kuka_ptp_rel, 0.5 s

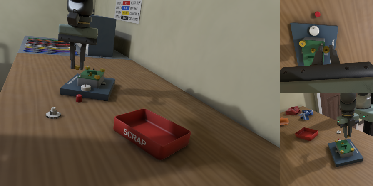R joints -13 46 29 80 -24 60 -28, 560 316 90, 0 0 -100, -97 26 0, 16. Torso joints 452. Camera 449 -385 256, 42 85 -32, 91 -40 14

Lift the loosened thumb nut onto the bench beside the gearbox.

PTP_REL {A1 -9.35, A2 -2.77, A3 -13.40, A4 1.12, A5 10.76, A6 -2.57, A7 58.43}
GRIP(0.0)
